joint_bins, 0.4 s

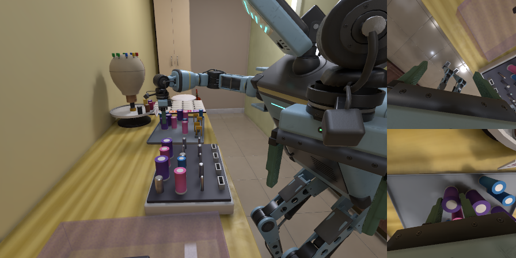R joints 126 72 -89 85 -90 93 -160, 520 -519 60, 1 -1 -100, -11 -99 1, 39. L joints 19 125 31 119 126 -85 70, 404 331 219, 0 0 -100, 47 -88 0, 110. Torso joints 313. Base. Camera 619 498 414, -23 -90 -38, -97 26 -2

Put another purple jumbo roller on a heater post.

147 123 142 122 130 161 127 84 128 128 128 128 128 128 128 255 128 128 128 128
